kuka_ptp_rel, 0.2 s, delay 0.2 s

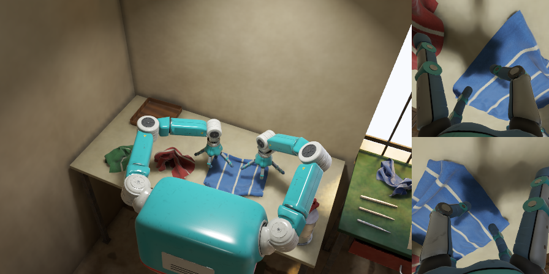R joints 111 36 -112 85 -63 61 48, 511 -115 65, 0 -1 -100, -98 -19 0, 47, tips 0 -30 123, 96 0 108, 0 30 123, -94 0 111. L joints 90 41 -80 90 -87 82 63, 495 122 64, -1 -1 -100, 100 -7 -1, 47, tips 0 30 124, 92 0 112, 0 -30 123, -96 0 108. Torso joints 333. Base. Camera -667 -269 1460, 66 24 -71, 35 -94 0

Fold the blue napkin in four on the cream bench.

R: PTP_REL {A1 -0.43, A2 -0.49, A3 -0.09, A4 -1.42, A5 0.50, A6 0.35, A7 0.83}
R: GRIP(46.7)
L: PTP_REL {A1 -0.08, A2 -0.30, A3 -0.24, A4 -0.65, A5 -0.44, A6 -0.19, A7 1.43}
L: GRIP(46.8)
